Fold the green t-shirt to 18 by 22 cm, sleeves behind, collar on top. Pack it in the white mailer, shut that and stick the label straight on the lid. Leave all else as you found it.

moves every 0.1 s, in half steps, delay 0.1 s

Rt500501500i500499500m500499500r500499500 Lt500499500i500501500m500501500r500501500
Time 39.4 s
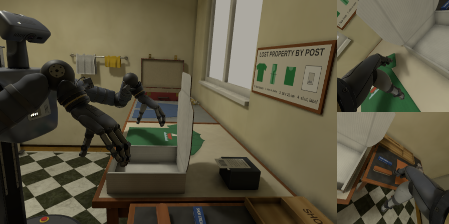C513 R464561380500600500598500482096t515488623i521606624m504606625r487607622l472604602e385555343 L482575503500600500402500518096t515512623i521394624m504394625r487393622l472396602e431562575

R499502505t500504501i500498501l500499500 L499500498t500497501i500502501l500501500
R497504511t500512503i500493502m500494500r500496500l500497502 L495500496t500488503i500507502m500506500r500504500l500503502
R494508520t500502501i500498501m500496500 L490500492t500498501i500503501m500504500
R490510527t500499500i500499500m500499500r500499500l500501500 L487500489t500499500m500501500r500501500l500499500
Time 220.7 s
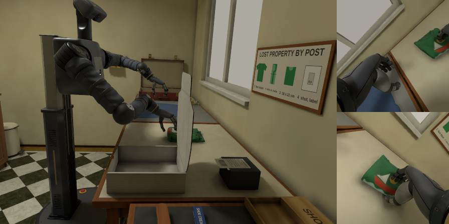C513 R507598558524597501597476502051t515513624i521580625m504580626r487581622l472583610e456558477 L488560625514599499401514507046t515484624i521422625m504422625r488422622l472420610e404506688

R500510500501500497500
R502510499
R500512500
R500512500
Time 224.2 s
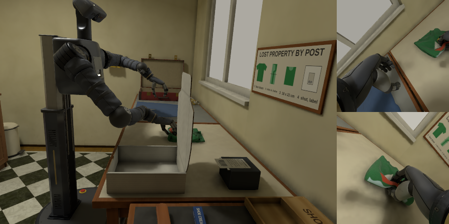C513 R511607558544590501590456501007t516539622i521561624m504562625r487560622l472561610e452562479 L488560625514599499401514507046t515484624i521422625m504422625r488422622l472420610e404506688

R502502499501500495500t502520491i500488496m500493498l500499500
R502504499500500496500t502520491r500498500l500498500
R504504500499500494500i499487495
R504504500500500493500t502520490i499486495m500492497r500498500l501498500
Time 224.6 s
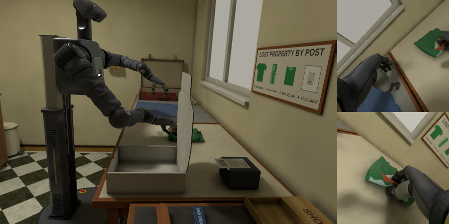C513 R512607558547588501588453502002t516543621i521560624m504561625r487558622l472560610e452563479 L488560625514599499401514507046t515484624i521422625m504422625r488422622l472420610e404506688

Rt502521490r500498500
R502504499i499485495
Rm501492497l500499499
Rm501491497r500499500
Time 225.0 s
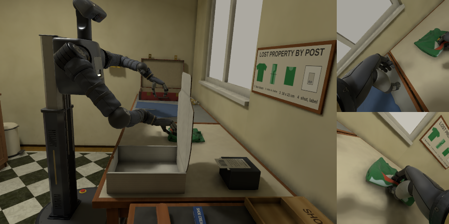C513 R512607558550586501586450502002t516543622i521560625m504560625r487556622l473558609e452563479 L488560625514599499401514507046t515484624i521422625m504422625r488422622l472420610e404506688

Rt502522489i499484494l500499500
Rr500498500
R502506499l500499500
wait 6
R502498499500500500500
R502492499
R502484499499500498500
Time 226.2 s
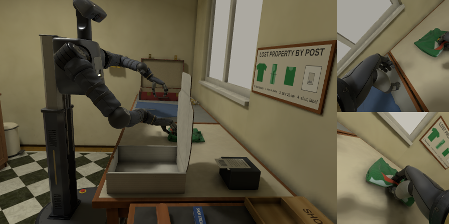C513 R512606559551586501586449502001t516543622i520560625m504559625r487555622l473556609e452563479 L488560625514599499401514507046t515484624i521422625m504422625r488422622l472420610e404506688

R501476497i500484494
R501468497501500497500
R500462500501500497500
R500462500m500491497
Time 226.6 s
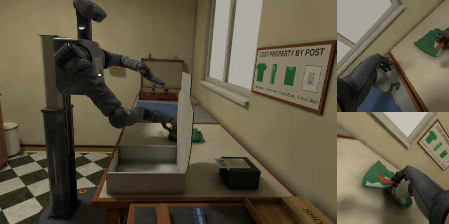C513 R513601558552585501585448502001t516543622i521560625m504559625r487554622l473556609e452562478 L488560625514599499401514507046t515484624i521422625m504422625r488422622l472420610e404506688

R498462501l500499500e513486494
R497462499t502523489
R497462499500498500500i499483494r500499500
R496462498
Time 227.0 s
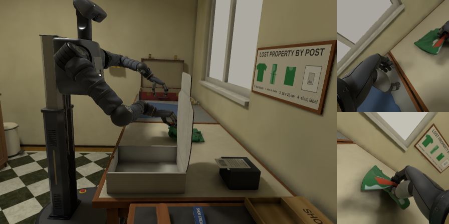C513 R512593558552585501585448502001t516543622i521560625m503558625r487554622l473556609e454560477 L489560625514599499401514507046t515484624i521422625m504422625r488422622l472420610e404506688

R495462496t502524488m501491496
R493464497500498500500l500499500
R492464498e510486494
R492466498e510486494
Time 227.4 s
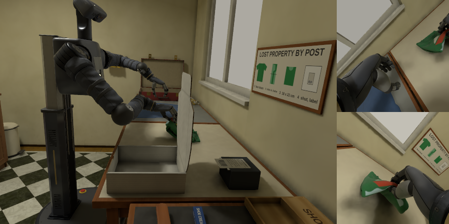C513 R511585558552585502585448503001t516543622i520559625m503558625r487553622l472555609e456558475 L488560625514599499401514507046t515484624i521422625m504422625r488422622l472420610e404506688

R493472497i500483493
R495480496r500499500
R495486499500498500500
R497492499
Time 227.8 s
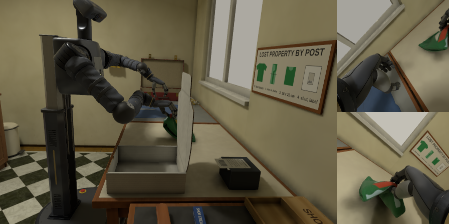C513 R510579557552585502585448504001t517542622i522559625m503558625r487553622l472555609e457556474 L488560625514599499401514507046t515484624i521422625m504422625r488422622l472420610e404506688

hold
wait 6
R500498500
R500492500
R499486498
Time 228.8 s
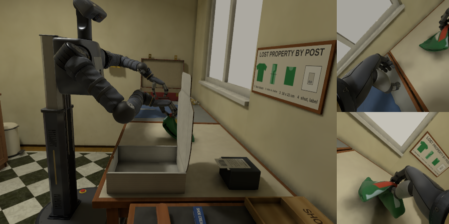C513 R510578557552585502585448504001t517542622i522559625m504558625r487552622l472555609e457555474 L488560625514599499401514507046t515484624i521422625m504422625r488422622l472420610e404506688

R498478497
R499468494500498500500
R498462492499498503500e513482490
R497460490499498503500e514478492
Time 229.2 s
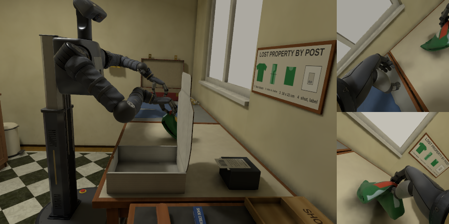C513 R509573556552585503585448505001t517542622i522559625m504558625r487552622l472555609e459553472 L488560625514599499401514507046t515484624i521422625m504422625r488422622l472420610e404506688

R497458490499498503500t502525488
R496458489
R494460487499500503500
R496460486
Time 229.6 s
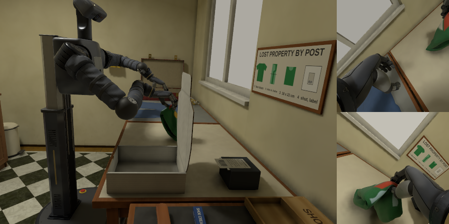C513 R508564554550586503586450506001t517543623i522559625m504558625r487552622l472555609e461550471 L488560625514599499401514507046t515484624i521422625m504422625r488422622l472420610e404506688

R493462485501500502500
R492462484499500503500e510482489
R490462483499500503500e510480489
R489462481499500503500e507482489
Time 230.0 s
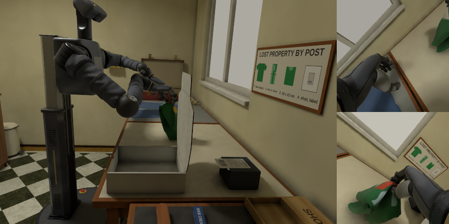C513 R507557551549587503587451506001t517543623i522559625m504558625r487552622l472555609e462547469 L488560625514599499401514507046t515484624i521422625m504422625r488422622l472420610e404506688

R488464479500500504500e506484487
R489464478
R487464478499500503500
R486466476499500503500
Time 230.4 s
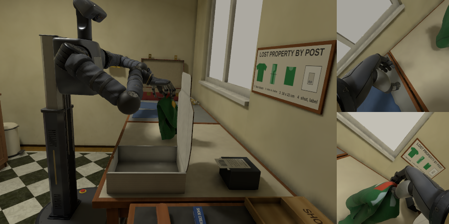C513 R504549547547588503588453506001t517543623i522559625m504558625r487552622l472555609e464543466 L488560625514599499401514507046t515484624i521422625m504422625r488422622l472420610e404506688

R487470478500500504500
R488474479
R491480485499500503500
R494486490
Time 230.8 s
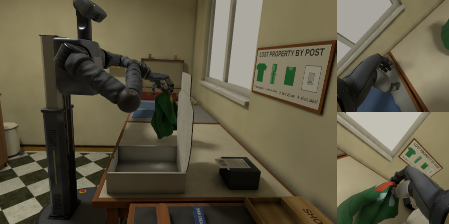C513 R501542542545589504589455506001t517543623i522559625m504558625r487552622l472555609e464541464 L488560625514599499401514507046t515484624i521422625m504422625r488422622l472420610e404506688

hold
R499498498
hold
hold
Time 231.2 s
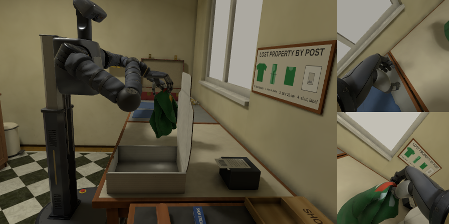C513 R501540541544590503590456506001t517543623i522559625m504558625r487552622l472555609e464540463 L488560625514599499401514507046t515484624i521422625m504422625r488422622l472420610e404506688

hold
hold
hold
hold
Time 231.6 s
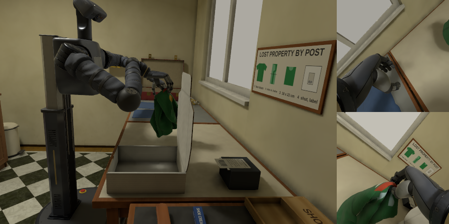C513 R501540540544590503590456506001t517543623i522559625m504558625r487552622l472555609e464540463 L488560625514599499401514507046t515484624i521422625m504422625r488422622l472420610e404506688

hold
hold
hold
hold
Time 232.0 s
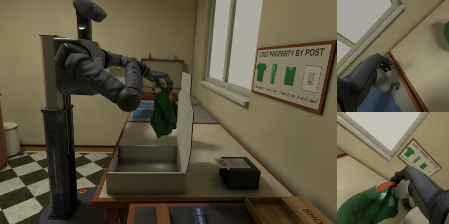C513 R501540540544590503590456506001t517543623i522559625m504558625r487552622l472555609e464540463 L488560625514599499401514507046t515484624i521422625m504422625r488422622l472420610e404506688

hold
hold
hold
hold
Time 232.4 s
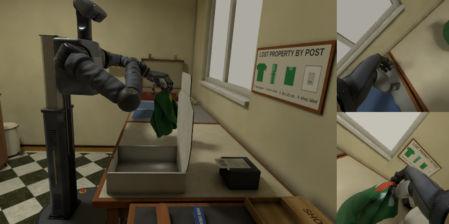C513 R501540540544590503590456506001t517543623i522559625m504558625r487552622l472555609e464540463 L488560625514599499401514507046t515484624i521422625m504422625r488422622l472420610e404506688

hold
hold
hold
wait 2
R504496507
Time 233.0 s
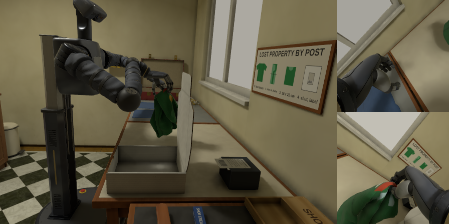C513 R501540540544590503590456506001t517543623i522559625m504558625r487552622l472555609e464540463 L488560625514599499401514507046t515484624i521422625m504422625r488422622l472420610e404506688

R513494513
R522490522
R529488529499498498500
R535486535e519482528
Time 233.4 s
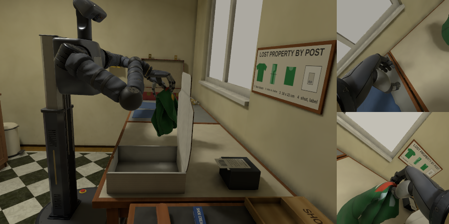C513 R504539544544590503589456507001t517543623i522559625m504558625r487552622l472555609e466539466 L488560625514599499401514507046t515484624i521422625m504422625r488422622l472420610e404506688

R538486540501498497500
R541484541
R541486541501498497500
R542488542
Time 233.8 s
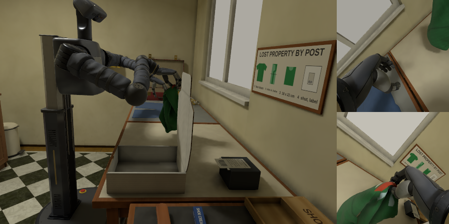C513 R514535554545589504589454508001t517543623i522559625m504558625r487552622l472555609e470535475 L488560625514599499401514507046t515484624i521422625m504422625r488422622l472420610e404506688

R542492542501498497500
R541494541
R541496541501498497500e511484533
R542498542
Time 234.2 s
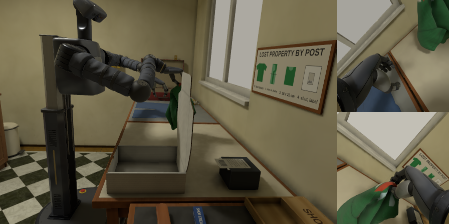C513 R522534562546589504588454509001t517543623i522559625m504558625r487552622l472555609e472534481 L489560625514599499401514507046t515484624i521422625m504422625r488422622l472420610e404506688

R544498546501498497500
R544500550
R546500554501496497500
R549500554
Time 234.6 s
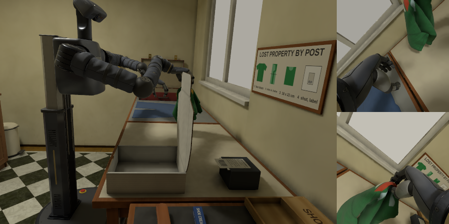C513 R532534572547588505588453510001t517543623i522559625m504558625r487552622l472555609e474531491 L489560625514599499401514507046t515484624i521422625m504422625r488422622l472420610e404506688

R549502554502498496500e505478551
R546504554502498496500e507464543
R545504548e509450539
R541504541501498497500e507450535
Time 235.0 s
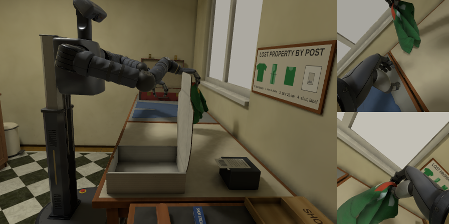C513 R543535584549587506586451511001t517543623i522559625m504558625r487552622l472555609e476525501 L489560625514599499401514507046t515484624i521422625m504422625r488422622l472420610e404506688

R537504534e502460531
R531506524e499474526
R526508512e499482517
R521524497e502486499
